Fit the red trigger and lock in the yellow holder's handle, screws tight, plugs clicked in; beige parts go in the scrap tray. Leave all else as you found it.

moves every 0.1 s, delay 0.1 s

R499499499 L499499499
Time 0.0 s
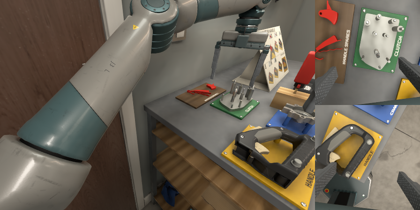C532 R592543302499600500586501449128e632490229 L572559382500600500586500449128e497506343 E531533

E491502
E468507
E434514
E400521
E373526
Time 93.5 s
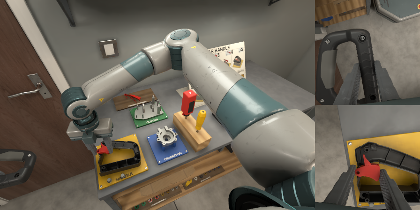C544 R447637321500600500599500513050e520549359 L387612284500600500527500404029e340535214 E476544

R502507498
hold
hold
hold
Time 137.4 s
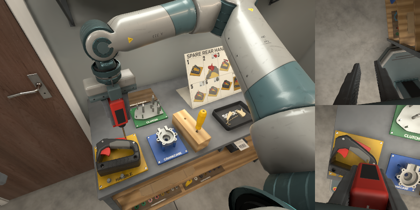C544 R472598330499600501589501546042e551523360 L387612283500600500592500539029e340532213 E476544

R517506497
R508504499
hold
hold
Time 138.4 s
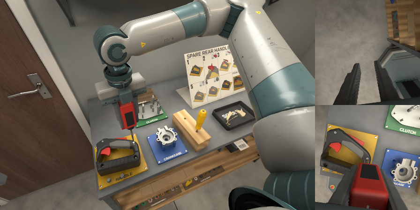C544 R476602330500600500589500546042e554525360 L387612284500600500592500539029e340532214 E476544

R502510500
R502510500
R502509499
R502508499
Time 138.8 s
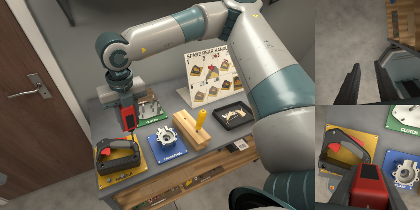C544 R476604330499600500589500546042e554527361 L387612284500600500592500539029e340532214 E476544

R502509499
hold
R502510500
hold
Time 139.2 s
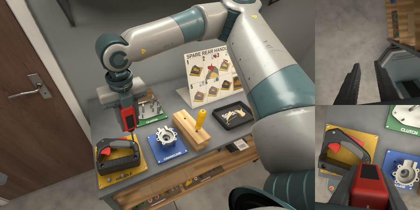C544 R476604330500600501589500546042e554527362 L387612284500600500592500539029e340532214 E476544

R502510500
hold
R502510500
R502510499
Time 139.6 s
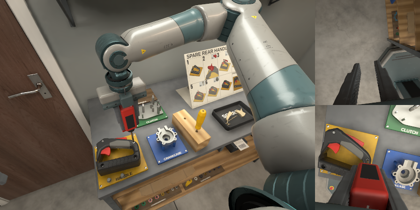C544 R476605331500600500589500546042e554528362 L387612284500600500592500539029e340532214 E476544

R502510499
R502510499
R502510500
R502510500
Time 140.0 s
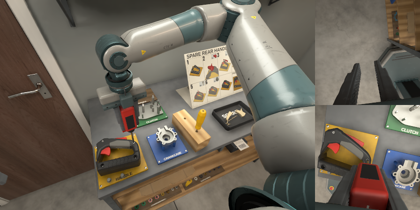C544 R476605330500600501589500546042e553528362 L387612284500600500592500539029e340532214 E476544

R502510500
hold
R502510499
hold
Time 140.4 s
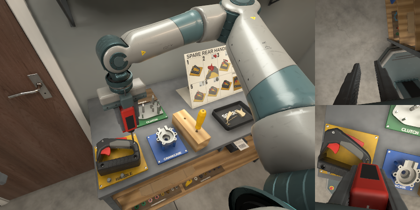C544 R476605331500600500589500546042e554528362 L387612284500600500592500539029e340532214 E476544

hold
hold
hold
hold
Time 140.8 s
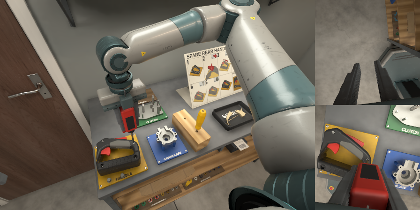C544 R476606330500600501589500546042e553528362 L387612284500600500592500539029e340532214 E476544

hold
hold
hold
hold
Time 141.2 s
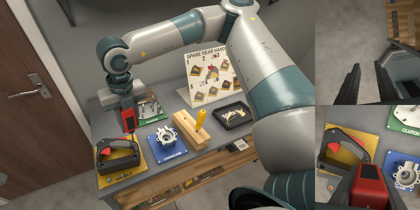C544 R476606330500600501588500548042e553529362 L387612284500600500592500539029e340532214 E476544

hold
R502495499 L512502502
R503483500e504488497 L525504504
R508471503 L544508507
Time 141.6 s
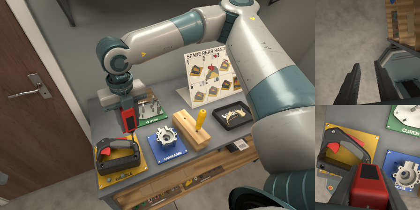C544 R476606330500600500588500547042e554528361 L391613284500600500592500539029e341531216 E476544

R516460507 L558510509
R533451516 L570513509500501500500e519486574
R549463523 L576515510e526488583
R561479532 L577517513e533491587
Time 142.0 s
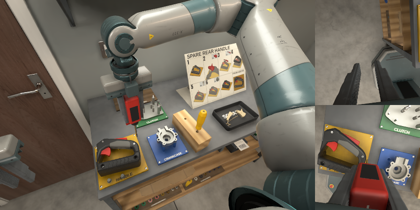C544 R484594334499600501589500546042e565522360 L409617288499600500592501539029e346527238 E476544

R568488537 L578517514e540496588
R571493539500501499500 L578517514e546501587
R573497538 L577519512e551506584
R572502537 L573523512e553512578
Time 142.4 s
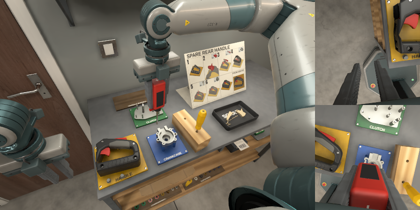C544 R506591346499600500589501545042e590526353 L434622292499600500592501539029e360525266 E476544

R569508535 L567527511
R560515531 L554531510
R549519526 L539532508
R536517520e529516485 L522530505
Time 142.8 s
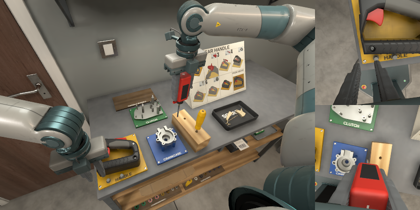C544 R526595358499600500589501545042e610534346 L453632296499600500592501538029e375532287 E476544

R524513513 L509525501
R513507507 L502516499
R506503502
R502500500500501500500
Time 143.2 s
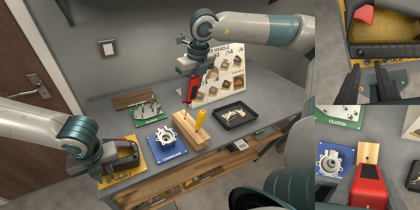C544 R533599362500600501589500545042e615537343 L456638297500600500592500539029e378538291 E476544

hold
L500500499
hold
hold
hold
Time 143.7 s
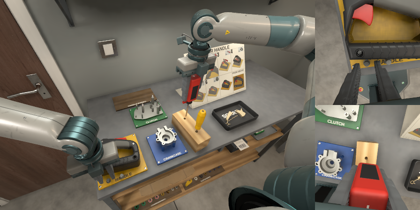C544 R533599362500600500590500544042e615537343 L456639297500600500592500539029e378538291 E476544

R498497498 L498500498
R497496497
L498500497
R497497498
L499499498
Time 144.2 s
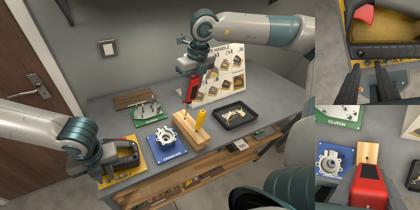C544 R532599361500600500590500544042e615537343 L455639296500600500592500539029e378538290 E476544

hold
hold
R500504498 L500507499
R499511498 L500514499
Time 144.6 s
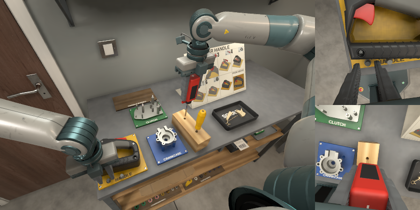C544 R532599362500600500590500544042e615537343 L455639296500600500592500539029e378538290 E476544

R499517498 L500518499
R499520499 L499515499
R500524499 L499510499
R500529499 L499504499500500500471
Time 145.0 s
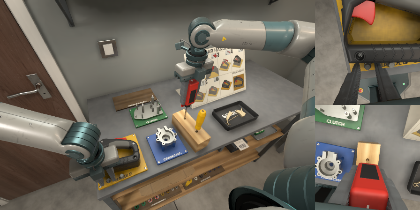C544 R532606362500600500590500544042e615540344 L455644296500600500592500539029e378543291 E476544

R500530498e500511502
R500528498
R499521499
R499515498
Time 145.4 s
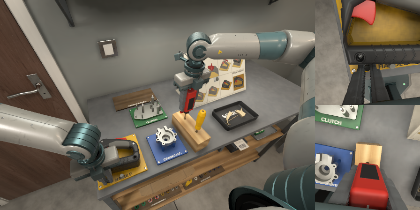C544 R532617362500600500590500544042e615543344 L455645297500600500592500539011e378543291 E476544

R499508498
hold
hold
hold
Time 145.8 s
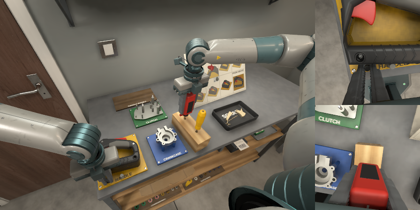C544 R532619362500600500590500544042e615545344 L455645297500600500592500539011e378543291 E476544

R500499499500499500540 L500489499
R500499499500499500540 L500478499
R500499499500500500540 L500464499e498469493
R500497498500500500528 L500457499e498465491
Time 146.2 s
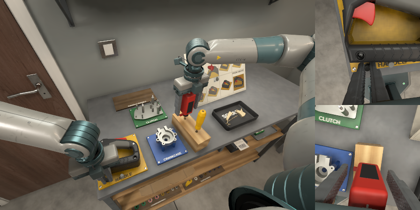C544 R532619362500600500589500545090e615545344 L455639297500600500592500539011e378539290 E476544

R499487498 L499459499e498465490
R499474498 L497465502
R499459499 L492477509
R499450498 L487487517
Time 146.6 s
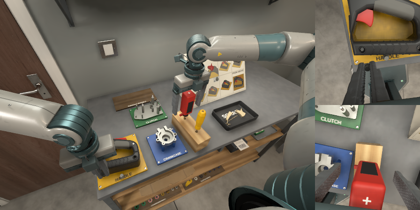C544 R532612362499600500589500545110e615542344 L454628298500600500592500539011e376529287 E476544

R501451495 L485496520
R504457488500501500500e504482494 L486500518
R512466473500502500500e510487489 L491502512
R519473457e521490482
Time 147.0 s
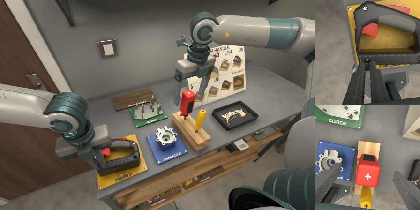C544 R534598359499600501590501544110e617536342 L450627304500600499592500539011e374529284 E476544

R526482442e526498478
R529490435e529501475
R528498437
R525502445499499499500 L499499499
